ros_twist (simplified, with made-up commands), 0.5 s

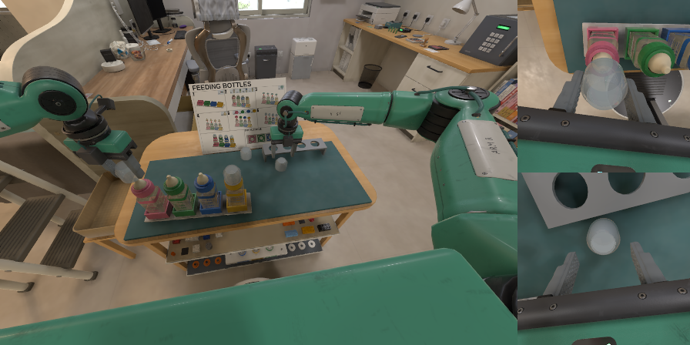R 616 -187 800, 1 0 -100, -6 -100 0, 67. L 473 283 936, 0 0 -100, -22 -98 0, 51. Base. Camera 131 -11 1284, 64 -10 -76, -15 -99 0

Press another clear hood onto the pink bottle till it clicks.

right_twist: {linear: {x: 0.001, y: 0.001, z: 0.001}, angular: {x: 0.00, y: 0.00, z: 0.00}}
right_gripper: {position: 0.067}
left_twist: {linear: {x: -0.002, y: 0.002, z: -0.029}, angular: {x: 0.00, y: 0.00, z: 0.00}}
left_gripper: {position: 0.040}
cmd_vel: {linear: {x: 0.000, y: 0.000}, angular: {z: 0.000}}
